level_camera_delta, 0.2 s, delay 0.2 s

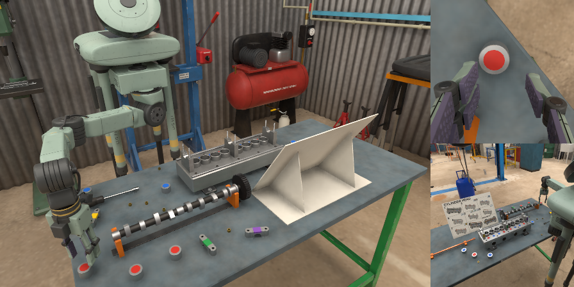R -366 597 531, 0 100 0, -98 0 19, 50. Base. Camera 652, -1 47 88, 100 3 0

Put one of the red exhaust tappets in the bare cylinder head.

R501496494500503500500 B500500500
